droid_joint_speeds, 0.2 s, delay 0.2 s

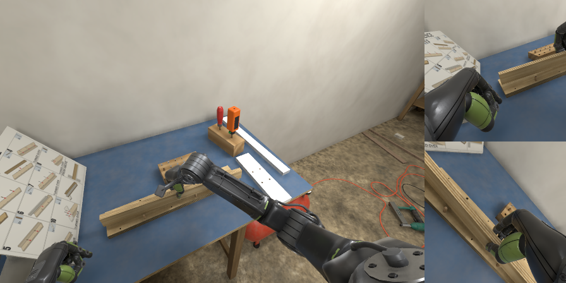R joints 32 23 -36 99 23 -77 23, 535 -126 876, 0 -1 -100, 97 26 0, 10, tips 19 35 123, 20 63 125, 3 58 125, -12 54 121, -27 57 110. L joints -8 24 -8 123 28 -48 24, 442 153 890, 29 -44 -85, -94 1 -33, 0, tips 21 -44 80, 18 -45 124, 6 -44 75, -10 -40 66, -22 -38 59. Torso joints 468. Base. Camera 99 -39 1448, 69 -35 -63, -45 -89 0

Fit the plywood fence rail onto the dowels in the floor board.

[-0.03, 0.02, -0.03, 0.07, -0.09, -0.02, 0.02, 1.00, 0.000, 0.000, 0.000, 0.000, 0.000, 0.000, 0.000, 0.000, 0.000, 0.000, 0.000, 0.000, 0.000, 0.000, 0.000, 0.00, 0.00, 0.00, 0.00, 0.00, 0.00, 0.00, 1.00, 0.000, 0.000, 0.000, 0.000, 0.000, 0.000, 0.000, 0.000, 0.000, 0.000, 0.000, 0.000, 0.000, 0.000, 0.000, 0.000, 0.000, 0.000, 0.00]
